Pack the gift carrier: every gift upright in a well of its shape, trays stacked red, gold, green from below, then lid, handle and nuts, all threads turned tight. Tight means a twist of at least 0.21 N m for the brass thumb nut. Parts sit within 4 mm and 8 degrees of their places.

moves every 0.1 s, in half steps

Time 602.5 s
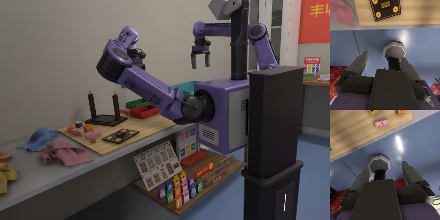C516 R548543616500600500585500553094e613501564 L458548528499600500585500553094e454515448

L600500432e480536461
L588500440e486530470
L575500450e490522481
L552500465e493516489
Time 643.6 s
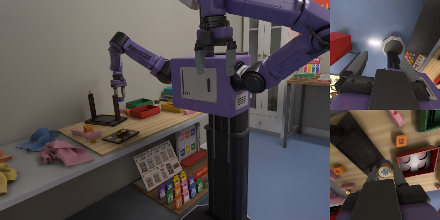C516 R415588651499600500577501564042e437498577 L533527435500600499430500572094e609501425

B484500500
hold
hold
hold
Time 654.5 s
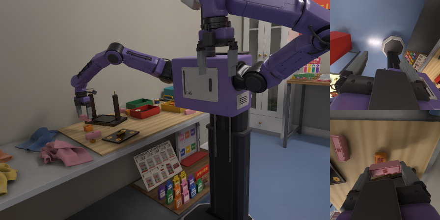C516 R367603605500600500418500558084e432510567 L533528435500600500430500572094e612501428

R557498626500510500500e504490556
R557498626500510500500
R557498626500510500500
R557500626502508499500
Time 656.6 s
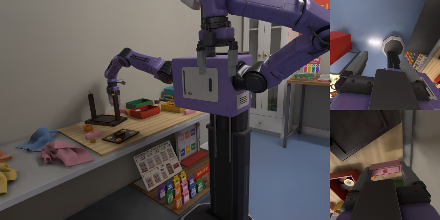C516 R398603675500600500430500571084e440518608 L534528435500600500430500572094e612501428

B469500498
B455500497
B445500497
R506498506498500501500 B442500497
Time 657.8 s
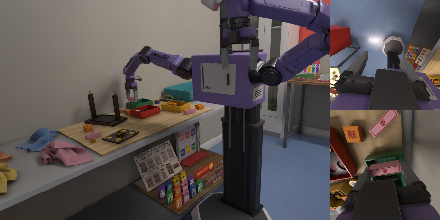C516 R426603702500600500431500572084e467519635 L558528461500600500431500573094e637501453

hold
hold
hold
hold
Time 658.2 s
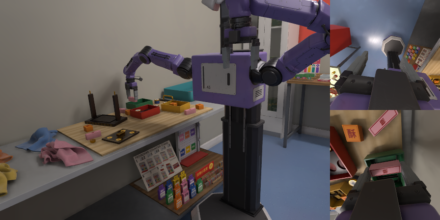C516 R426603703500600500431500572084e467519635 L559527461500600500431500573094e637501453

hold
hold
hold
hold
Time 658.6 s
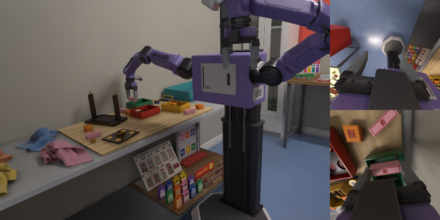C516 R426603703500600500431500572084e467519635 L559527461500600500431500572094e637501453

hold
R503514501
R504530502
R504548502
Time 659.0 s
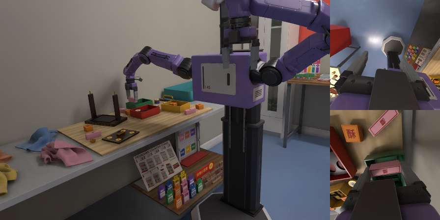C516 R427605703500600500431500572084e467519636 L559528461500600500431500572094e637501453

R501554502
R500554500
R500546500
R500536500
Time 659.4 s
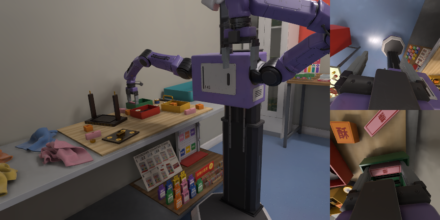C516 R427614703500600500431500572084e467524638 L559528461500600500431500572094e637501453

R500526500
R500516500
R500508500
hold
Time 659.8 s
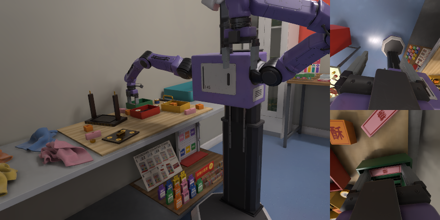C516 R427617703500600500431500572084e467526639 L559528461500600500431500572094e637501453

hold
hold
R500500500500500500510
R500500500500500500509
hold
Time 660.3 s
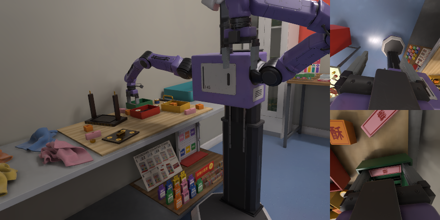C516 R427617703500600500431500572093e467526639 L559528461500600500431500572094e637501453

hold
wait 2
R500478500
R498458497500498500500
R482440486500488500500
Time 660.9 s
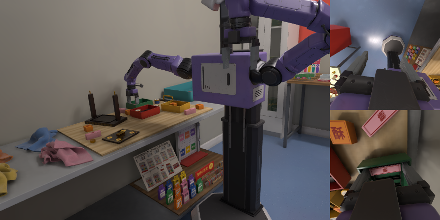C516 R426615703500600500431500572093e467525638 L559528461500600500431500572094e637501453

R463438471500476500500
R438452454500462500500
R420470444500454500500
R413486439499452498500
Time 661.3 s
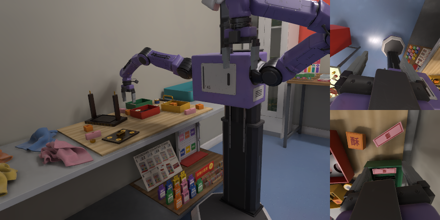C516 R418607697500600500419500559093e466521635 L559528461500600500431500572094e637501453

R415494440500452500500
R428496448500460500500
R444498459498468501500
R465498474
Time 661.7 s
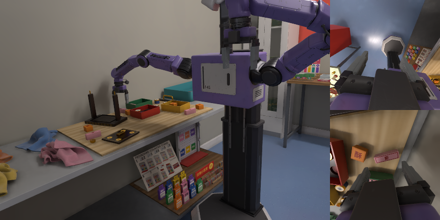C516 R406606688500600500407500538093e464524633 L559528461500600500431500572094e637501453

R483498487498490501500
hold
R500500500
hold
hold
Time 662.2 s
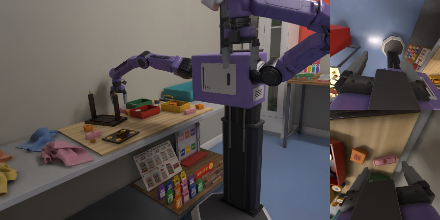C516 R404606686500600500406500533093e464526634 L559528461500600500431500572094e637501453

R500518500
R499538498
R499556498502498499500
R498562501
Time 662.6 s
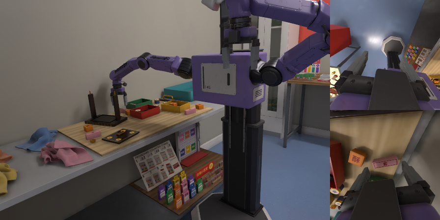C516 R404610686500600500406500533093e464528634 L559528461500600500431500572094e637501453

R498558501
R501548502
R500530500
R500514500
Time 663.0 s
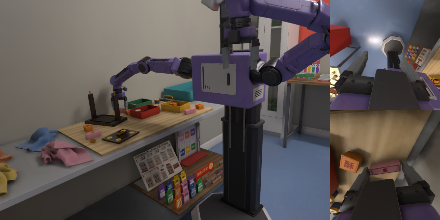C516 R403619686501600500405501533093e464534636 L559528461500600500431500572094e637501453

hold
hold
hold
R500500500498500501460
R500500500498500501460
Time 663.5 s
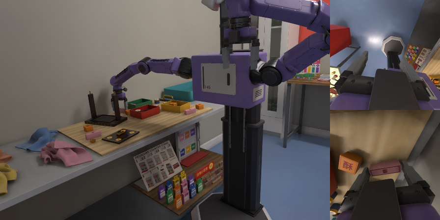C516 R403619686500600500405500533091e464535636 L559528461500600500431500572094e637501453

R500500500500500500460
R500500500500500500490
R500500500500500500490
R500500500500500500490
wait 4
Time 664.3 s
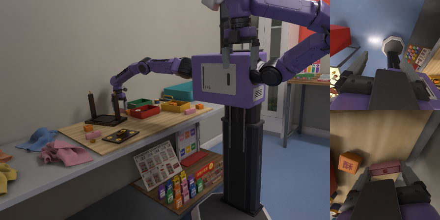C516 R403619686500600500405500533084e464535636 L559528461500600500431500572094e637501453

hold
R501476497
R502452499
R507422503500506500500e495444477
R520410513500512500500
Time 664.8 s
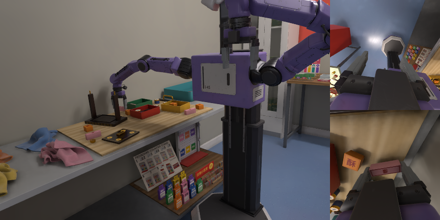C516 R403614686500600500406500533084e464530635 L559528461500600500431500572094e637501453

R548424536500524500500
R575450557500534500500
R596476572500542500500
R602490578500544500500
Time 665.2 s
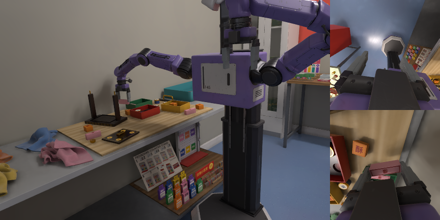C516 R413604694499600500412500548084e466521634 L559528461500600500431500572094e637501453

R601496576501544497500
R594498571501540497500
R579498559501534497500
R562500546500528500500
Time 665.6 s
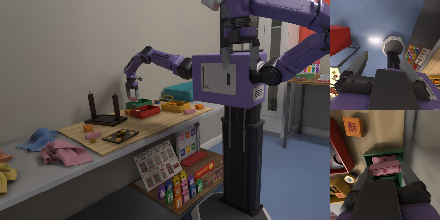C516 R429603706500600500426500567084e469519638 L559528461500600500431500573094e637501453

R540500530
hold
hold
hold
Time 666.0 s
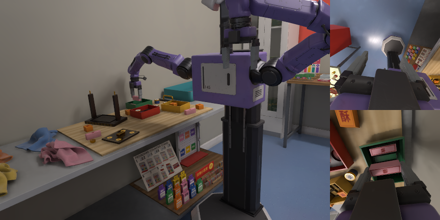C516 R434603709500600500431500573084e470519639 L559528461500600500431500572094e637501453

hold
hold
R497514499
R497530499500498500500
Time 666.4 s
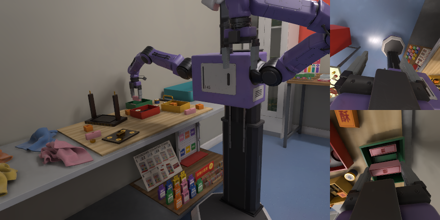C516 R434604709500600500431500573084e470519639 L559528461500600500431500572094e637501453

R497546499
R497554499
R500554500
R500548500
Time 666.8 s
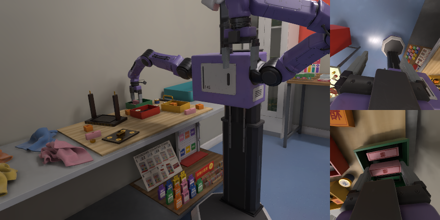C516 R433613709500600500431500572084e470524641 L559528461500600500431500572094e637501453

R500538500
R500528500
R500516500
hold
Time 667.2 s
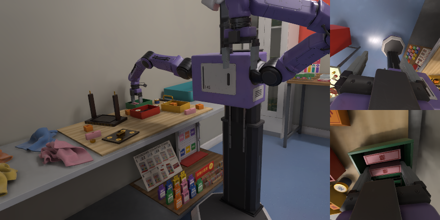C516 R433617709500600500431500572084e470527643 L559528461500600500431500572094e637501453

hold
hold
R502500499500500500510
R502500499500500500509
hold
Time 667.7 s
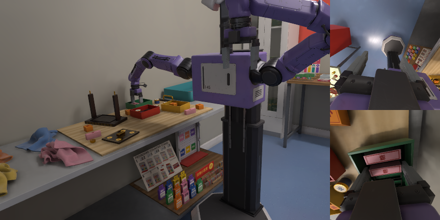C516 R433617709500600500431500572093e470527643 L559528461500600500431500572094e637501453

R500500500
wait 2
R500474500
R499450498500504500500
R495438484500524500500
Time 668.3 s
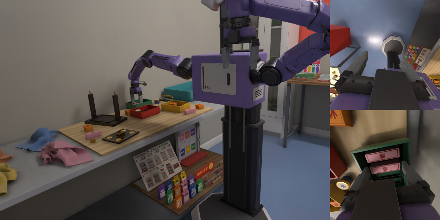C516 R433613709500600500432500573093e470525642 L559527461500600500431500572094e637501453

R491446470500548500500
R486464455500566500500
R483478447500574500500e478466450
R480488442500578500500
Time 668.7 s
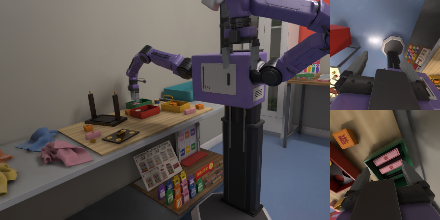C516 R431607702500600500462500592093e468518636 L559528461500600500431500572094e637501453

R482492441500580500473
R481496439500580500500
R483498438499578498500
R481498439499578498500
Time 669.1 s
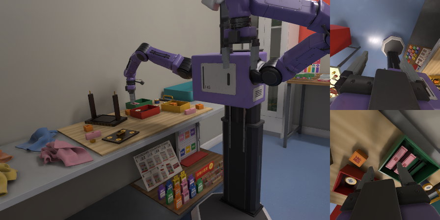C516 R428606692500600501506499600066e464514627 L559528461500600500431500572094e637501453

R481498439498578501500
R479498440498580501500
R481500439498580501500e484492448
R481500439500580500500
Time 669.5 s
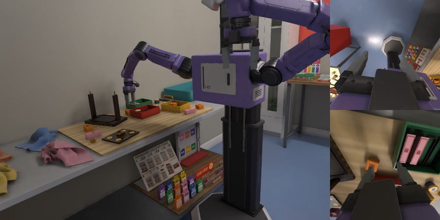C516 R425606682500600500550500587066e462511619 L559528461500600500431500572094e637501453

R481500439500578500500
R482500441500576500500
R482498445499570498500
R487498461499550498500
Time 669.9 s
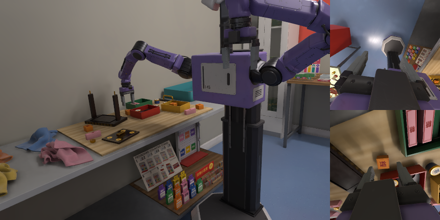C516 R422606673500600501581500558066e460510610 L559528461500600500431500572094e637501453

R493498478498528501500
hold
hold
R500500500500500500500
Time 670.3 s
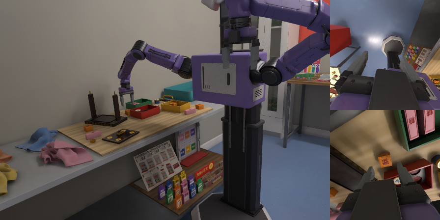C516 R421606671500600500586500552066e460510608 L559528461500600500431500572094e637501453

hold
hold
hold
R501518502500498500500
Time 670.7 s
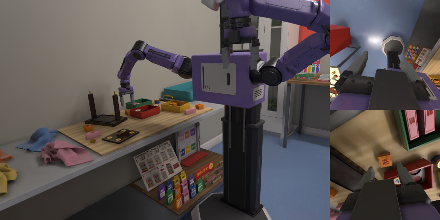C516 R421606671500600500586500552066e460510608 L559528461500600500431500572094e637501453

R502536503500496500500
R501556502
R501562502e489536512
R500558500500498500500
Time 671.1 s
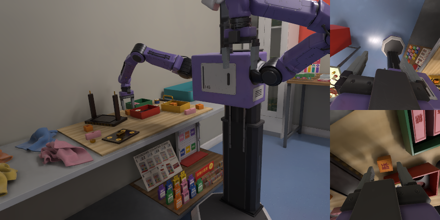C516 R421615671500600500585500553066e459514610 L559528461500600500431500572094e637501453

R500548500
R500530500
hold
R502504499
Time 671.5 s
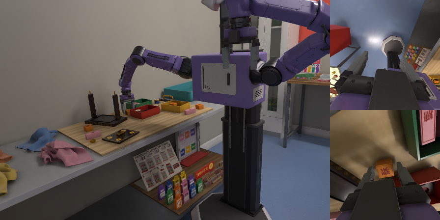C516 R421620671500600500584500554066e458518612 L559528461500600500431500572094e637501453

hold
hold
hold
R500500500500500500460
R500500500500500500460
